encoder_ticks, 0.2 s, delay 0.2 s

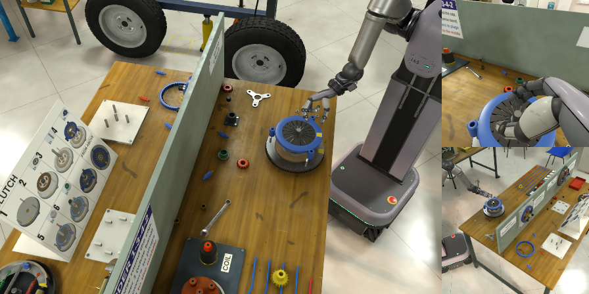R joints 146 -2 4 124 34 34 41, 545 -149 203, 58 35 -74, 51 -86 -1, 34, tips 13 16 104, 20 63 105, 5 62 105, -8 34 55. Torso joints 797. Base. Camera 1463 282 1244, -46 -43 -78, -69 73 0
3709,2024,2099,3456,2430,2435,2519,34,13,16,104,20,63,105,5,62,105,-8,34,55,797,0,0,2048

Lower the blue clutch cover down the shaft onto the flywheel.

3751,1922,2099,3525,2689,2421,2506,34,13,15,104,20,63,105,5,62,105,-8,34,54,798,0,0,2048
